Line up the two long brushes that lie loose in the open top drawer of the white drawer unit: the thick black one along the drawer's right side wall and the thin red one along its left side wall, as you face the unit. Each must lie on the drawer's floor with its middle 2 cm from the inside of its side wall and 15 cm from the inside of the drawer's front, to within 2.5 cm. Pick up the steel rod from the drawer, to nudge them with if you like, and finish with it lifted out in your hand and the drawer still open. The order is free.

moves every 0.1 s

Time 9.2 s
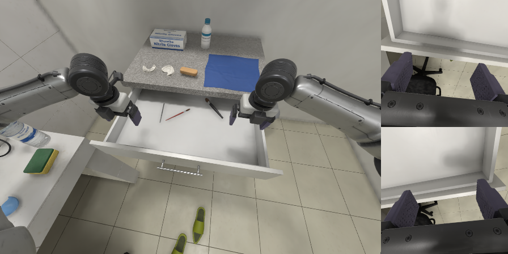C560 R550598310500600500598500482094e615564262 L441597314500600500598500482094e369562278

hold
R498505506502497500500
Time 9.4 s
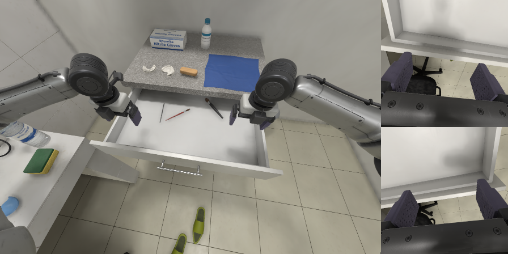C560 R550598310500600500598500482094e615564262 L441597314500600500598500482094e369562278

R495513517504493501500
R492522526506489501500
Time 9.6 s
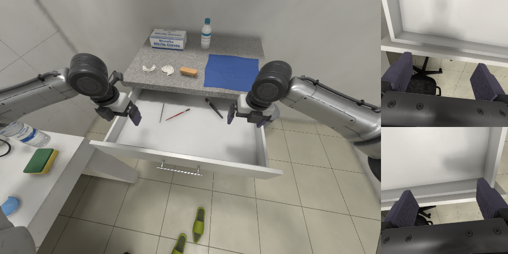C560 R548601314499600503599501488094e614565263 L441597314500600500598500482094e369562278

R490527531508486501500
R489529532509485502500
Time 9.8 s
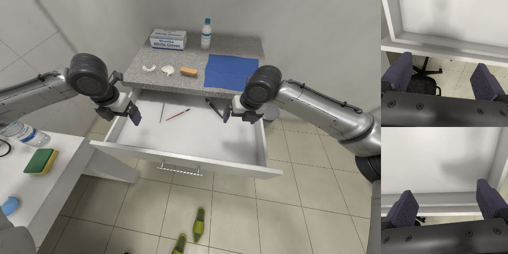C560 R546607321498600509600502499094e612568266 L441597314500600500598500482094e369562278

R489530532509485502500
R490530532509485501500
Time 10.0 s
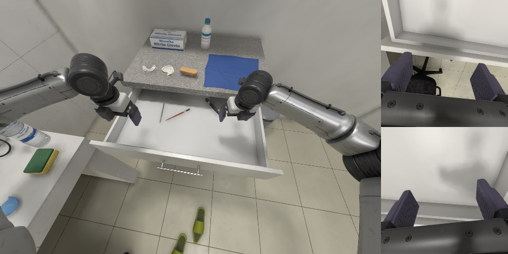C560 R544613328495599515599504510094e609572268 L441597314500600500598500482094e369562278

R490531532510485501500
R490531531510485502500
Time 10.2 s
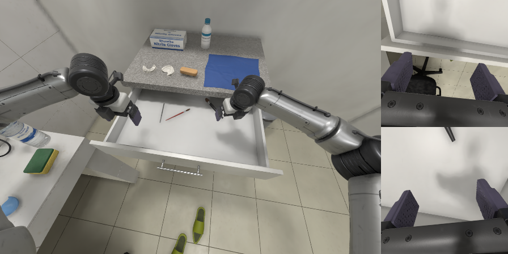C560 R542620334492598521598503521094e607576269 L441597314500600500598500482094e369562278

R490532530509484502500e488518506
R490532529509485502500e488515506
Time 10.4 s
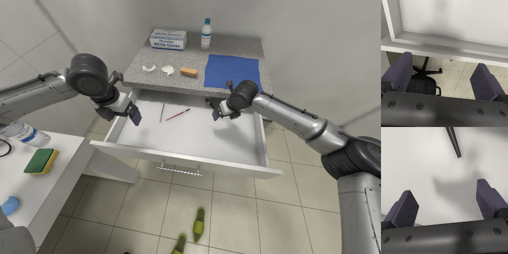C560 R540627340488596525595503532094e604580271 L441597314500600500598500482094e369562278

R490531528509486502500e487517506
R492529525509487501500
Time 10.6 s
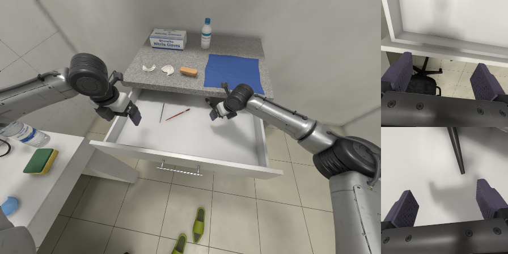C560 R538633346484594530591502541094e601583272 L441597314500600500598500482094e369562278

R493524521508488501500
R495517514505492501500
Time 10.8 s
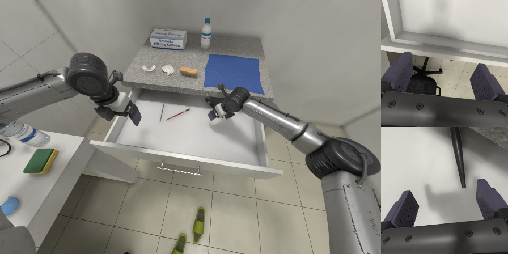C560 R537638350481593533587500548094e599587273 L441597314500600500598500482094e369562278

R498508506
hold
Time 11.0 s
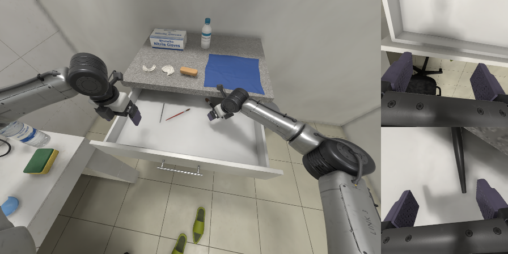C560 R536639351481592533587500550094e598588273 L441597314500600500598500482094e369562278

hold
R495504508
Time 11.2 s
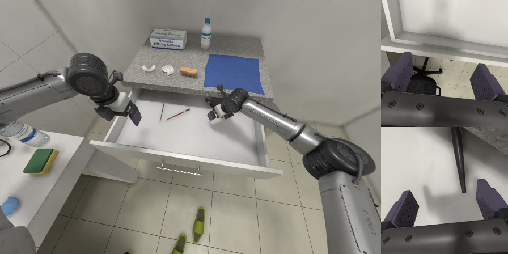C560 R536639351481592534587500549094e598588273 L441597314500600500598500482094e369562278

R490508516
R488513519
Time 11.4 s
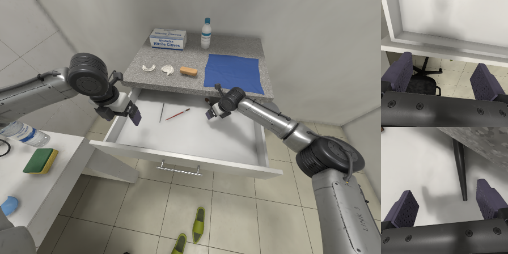C560 R534641355481592534587500550094e594589275 L441597314500600500598500482094e369562278

R491516516
R494518511
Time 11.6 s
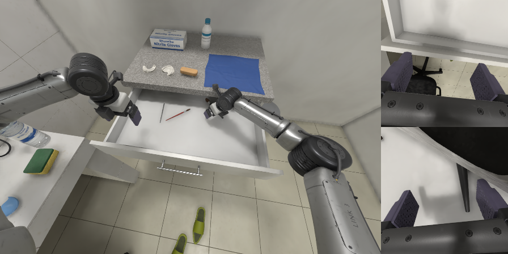C560 R532645358481592533587500549094e590591276 L441597314500600500598500482094e369562278

R496516508
R497513506
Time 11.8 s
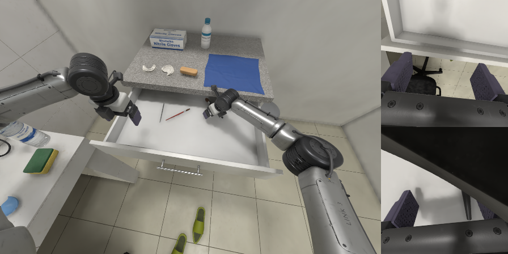C560 R531648360481592533587500549094e587593277 L441597314500600500598500482094e369562278

R497510504
R498506502
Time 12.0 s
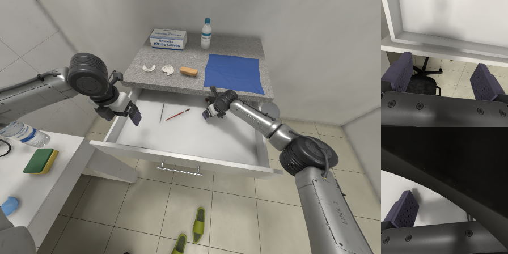C560 R531650360481592533587500549094e585594278 L441597314500600500598500482094e369562278

hold
hold
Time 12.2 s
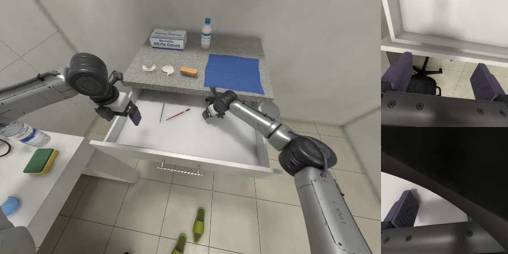C560 R531650360481592534587500549094e585594278 L441597314500600500598500482094e369562278

R501499500501500500460
R501500501501500500460
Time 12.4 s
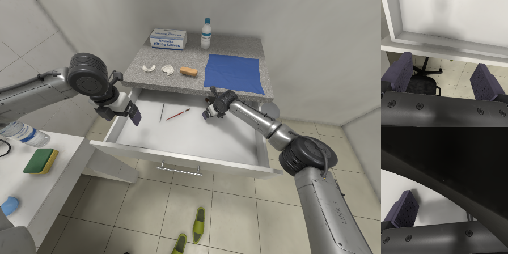C560 R531650360481592534587500549094e585594278 L441597314500600500598500482094e369562278

R500500500500500500460
R500500500499500500460
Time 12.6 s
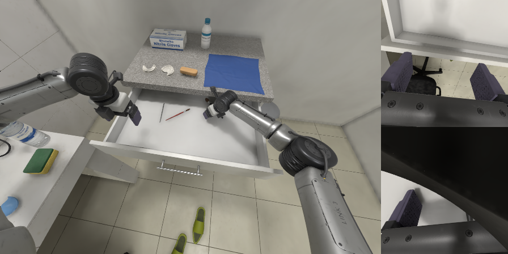C560 R531650360481592534587500549078e585595278 L441597314500600500598500482094e369562278

R500500500500500500460
R500500500500500500460
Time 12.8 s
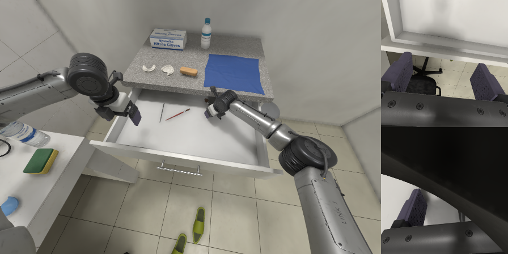C560 R531650360481592534587500549060e585594278 L441597314500600500598500482094e369562278

R500500500500500500460
R500500500500500500460
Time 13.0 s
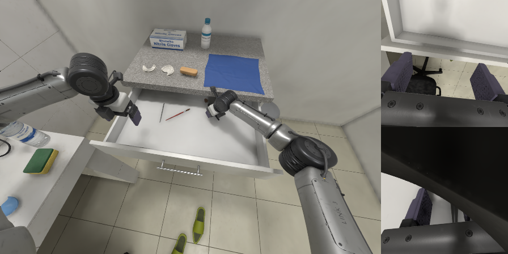C560 R531650360481592534587500549042e585594278 L441597314500600500598500482094e369562278

R500500500500500500460
R500500500500500500462
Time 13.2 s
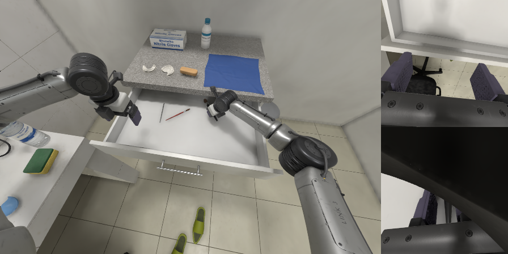C560 R531650360481592534587500549024e585594278 L441597314500600500598500482094e369562278

hold
hold
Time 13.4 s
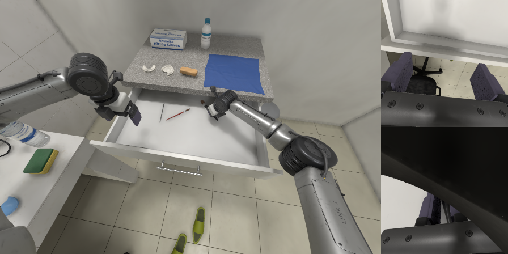C560 R531650360481592534587500549017e585594278 L441597314500600500598500482094e369562278

hold
hold
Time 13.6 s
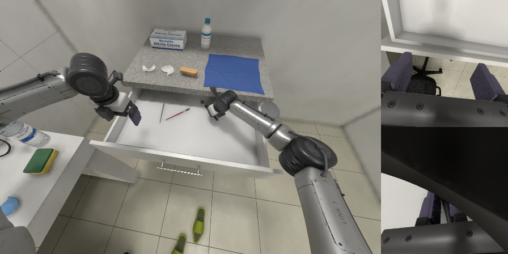C560 R531650360481592534587500549016e585594278 L441597314500600500598500482094e369562278

R500500499
R499499492
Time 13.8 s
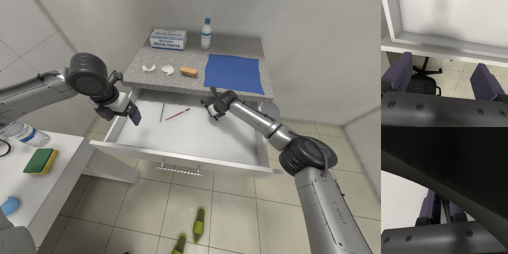C560 R531650360481592534587500549016e585594277 L441597314500600500598500482094e369562278

R497497485e512495496
R496497479
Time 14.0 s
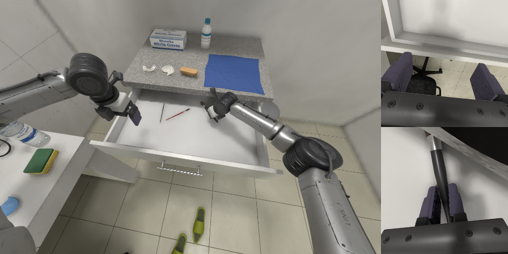C560 R530649356481592534587500549016e587594277 L441597314500600500598500482094e369562278

R496498477
R497501479
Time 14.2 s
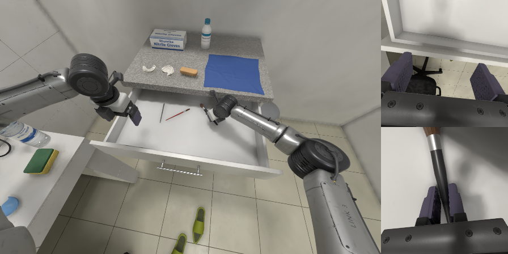C560 R529649351481592534587500549016e591594275 L441597314500600500598500482094e369562278

R497502483
R498502490
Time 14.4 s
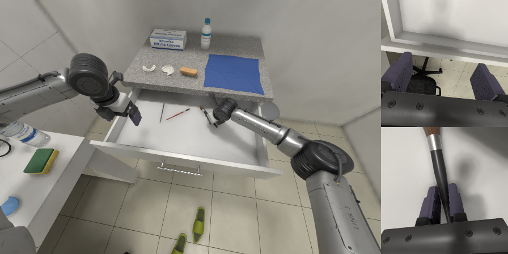C560 R529650348481592534587500549016e593594274 L441597314500600500598500482094e369562278

hold
hold
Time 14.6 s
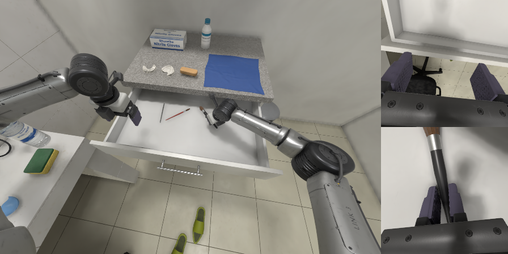C560 R529650348481592534587500549016e593594274 L441597314500600500598500482094e369562278

hold
R500500500500500500510
R500500500500500500508
hold
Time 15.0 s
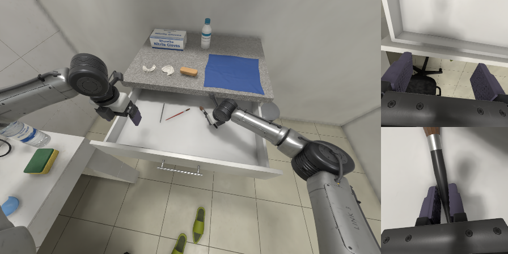C560 R529650348481592534587500549016e593594274 L441597314500600500598500482094e369562278

hold
hold
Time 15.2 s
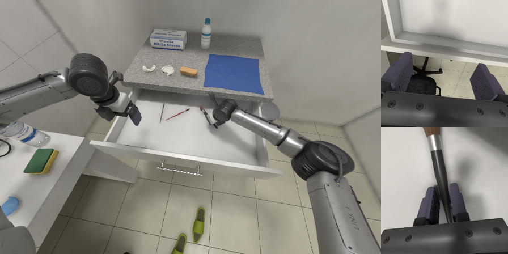C560 R529650348481592534587500549024e593594274 L441597314500600500598500482094e369562278

hold
R499500502497500498500
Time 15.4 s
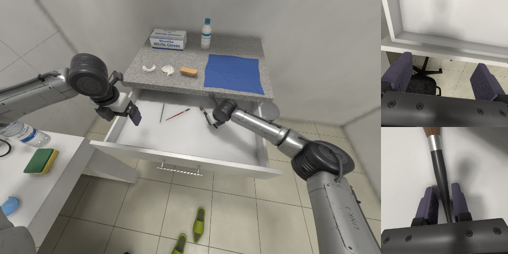C560 R529650348481592534587500549024e593594274 L441597314500600500598500482094e369562278

R497500505491500494500
R495500509486500492500
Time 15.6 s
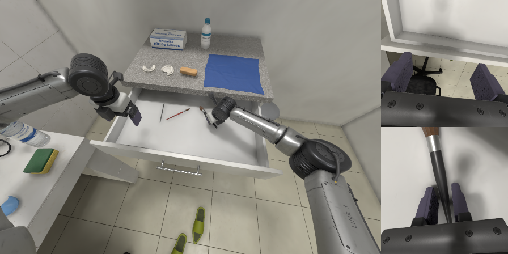C560 R529650349484594529587500549024e590593276 L441597314500600500598500482094e369562278

R494501510484500491500
R495503509483500491500
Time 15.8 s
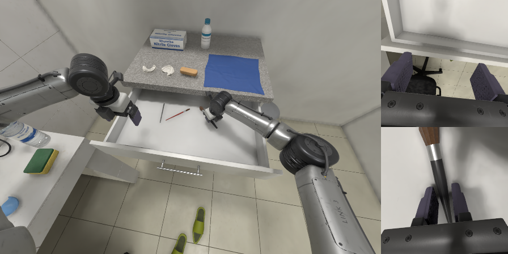C560 R527650351490598518587500549024e582592279 L441597314500600500598500482094e369562278

R495504507484500490500
R496503505488500492500
